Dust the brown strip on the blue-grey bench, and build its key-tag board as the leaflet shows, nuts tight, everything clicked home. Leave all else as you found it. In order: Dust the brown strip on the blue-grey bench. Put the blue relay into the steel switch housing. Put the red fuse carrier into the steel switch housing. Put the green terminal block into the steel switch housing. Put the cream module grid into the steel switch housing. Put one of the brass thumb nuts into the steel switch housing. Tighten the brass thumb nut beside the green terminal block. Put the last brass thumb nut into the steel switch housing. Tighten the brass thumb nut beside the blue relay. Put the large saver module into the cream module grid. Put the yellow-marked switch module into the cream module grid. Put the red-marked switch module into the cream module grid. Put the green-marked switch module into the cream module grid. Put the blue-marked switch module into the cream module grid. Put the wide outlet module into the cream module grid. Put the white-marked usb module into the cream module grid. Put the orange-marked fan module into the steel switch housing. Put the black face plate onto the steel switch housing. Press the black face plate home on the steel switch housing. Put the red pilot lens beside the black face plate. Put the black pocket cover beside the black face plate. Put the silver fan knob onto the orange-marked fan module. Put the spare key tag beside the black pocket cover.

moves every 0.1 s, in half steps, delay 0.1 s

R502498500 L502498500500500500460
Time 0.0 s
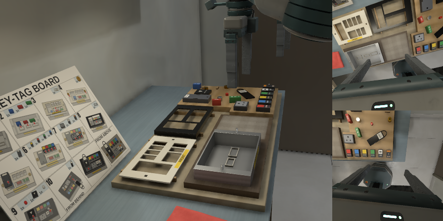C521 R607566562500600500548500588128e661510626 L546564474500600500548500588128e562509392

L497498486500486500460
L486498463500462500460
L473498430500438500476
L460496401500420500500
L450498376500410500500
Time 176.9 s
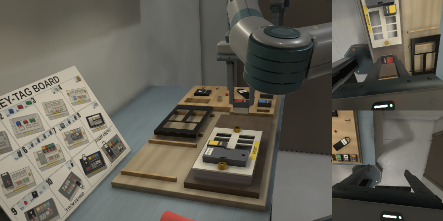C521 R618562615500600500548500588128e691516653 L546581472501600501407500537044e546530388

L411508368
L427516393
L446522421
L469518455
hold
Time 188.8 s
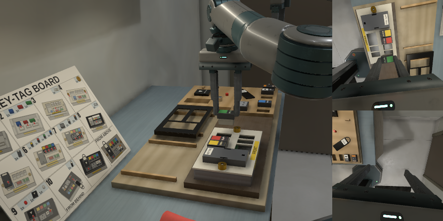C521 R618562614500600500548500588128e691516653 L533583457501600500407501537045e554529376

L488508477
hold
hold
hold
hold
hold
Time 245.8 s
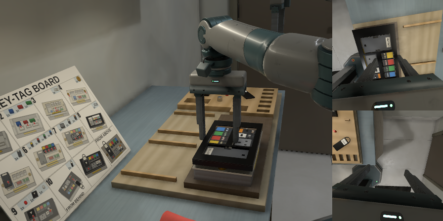C521 R618562615500600500548500588128e691517653 L526592442500600500407500536074e563531365

L502502500
hold
hold
L502500500502500500510
L502500500502500500506
hold
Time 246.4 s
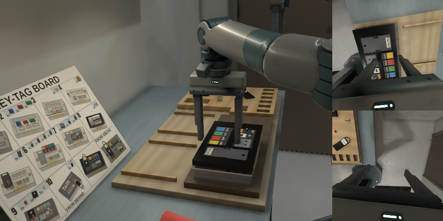C521 R618562615500600500548500588128e691517653 L526593442501600500407500536082e563531365

L500500500
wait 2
L500492500500500502500
L506486497500500502532
L527484489
L550488481
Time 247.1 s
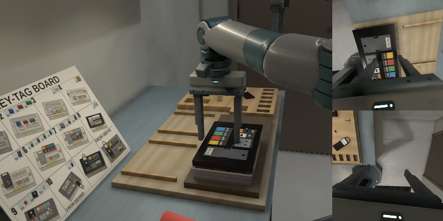C521 R618562615500600500548500588128e691517653 L526592442501600500407500536082e563531365

L550498481
L533506487
L514512497
L504514500
hold
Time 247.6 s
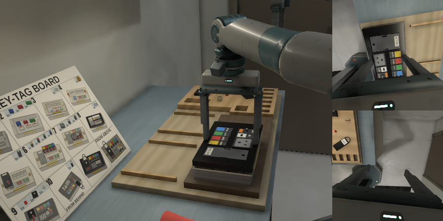C521 R618562614500600500548500588128e691517653 L533592439500600501407500536112e568531361

hold
hold
L500508500
L500506502500498500500
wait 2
L502506502500502500500
hold
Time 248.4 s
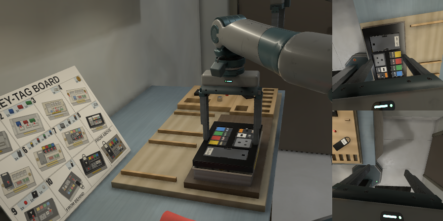C521 R618562615500600500548500588128e691517653 L533592439500600500407500535112e567531361

L504506500
hold
L502506498
L502506498502498498500
hold
L500506498
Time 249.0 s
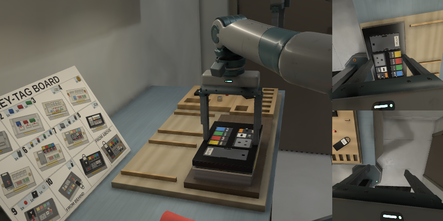C521 R618562615500600500548500588128e691517653 L533592439500600500407500536112e568531361

L500508500500500500500
L502508500
hold
hold
hold
hold
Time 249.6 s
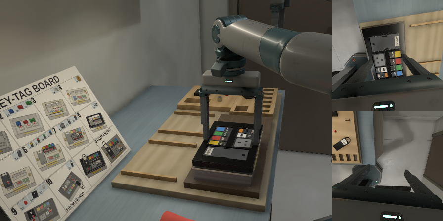C521 R618562615500600500548500588128e691517653 L533592439499600501406499535112e568531361

L504506500500498498500
hold
L504506502
L502506502500502498500
L502506502500504498500
L500506502
L500506500
L500506498500498500500
L500506496500496500500
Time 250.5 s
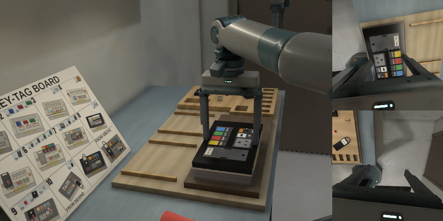C521 R618562614500600500548500588128e691517653 L533592439500600501407500537112e567531361

L502504496
hold
L502506498
L502508500498500500500
hold
hold
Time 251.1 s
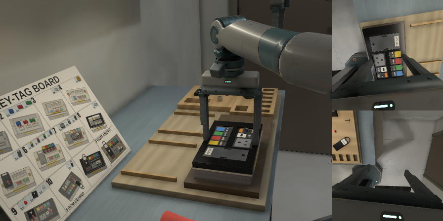C521 R618562615500600500548500588128e691517653 L533592439500600501406500535112e568531361

hold
L500506500
L498506500500498500500
L500504502
hold
L504502502500502502500
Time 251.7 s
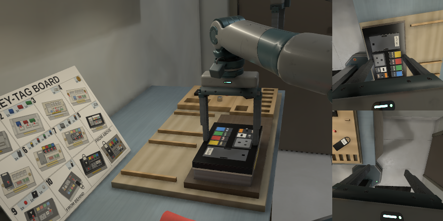C521 R618562615500600500548500588128e691517653 L533593439501600500406500535112e567531361

L506500499500506500500
L508500497500506500500
L506500495
L503500494500498500500
L499500494500494500500
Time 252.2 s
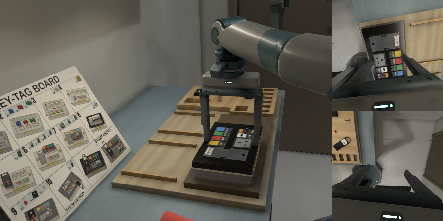C521 R618562615500600500548500588128e691517653 L533593439500600500407500537112e568531361

L498500496
L496500498
L498500500
L500502502500502500500
L502502502
hold
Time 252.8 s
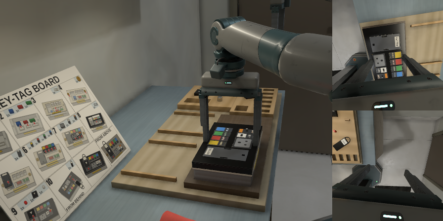C521 R618562615500600500548500588128e691517653 L533593439500600500406500535112e568531361

hold
L502512500
L502520500
L502522500
hold
L502510500
L502500500e498494500
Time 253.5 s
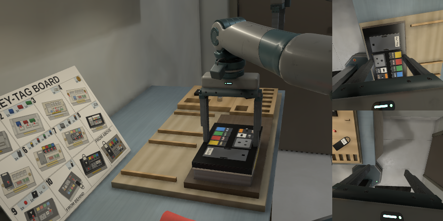C521 R619562615500600500548500588128e691517653 L533593439500600500407500536112e568531361

L502498500
hold
hold
hold
L502490502
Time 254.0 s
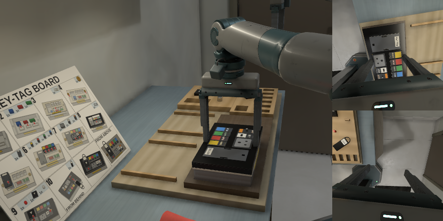C521 R618562615500600500548500588128e691517653 L533593439500600500407500536112e568530361

L503482506
L507466527
L512456555
L518458599
L523468634500500500460e404498608
